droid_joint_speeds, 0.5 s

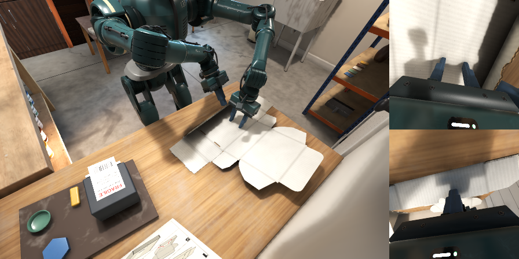R joints 103 7 -115 116 53 -78 117, 432 24 62, 64 3 -77, -4 100 1, 0. L joints 95 14 -110 76 -76 65 -31, 520 22 16, 1 -15 -99, -100 -4 0, 40. Torso joints 375. Base. Camera 763 -486 610, -43 45 -78, 67 74 5

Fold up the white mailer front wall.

[-0.02, -0.08, 0.01, 0.25, -0.03, -0.20, 0.26, 1.00, 0.00, 0.00, 0.00, 0.00, 0.00, 0.00, 0.00, 0.63, -0.003, 0.000, 0.000, 0.000]
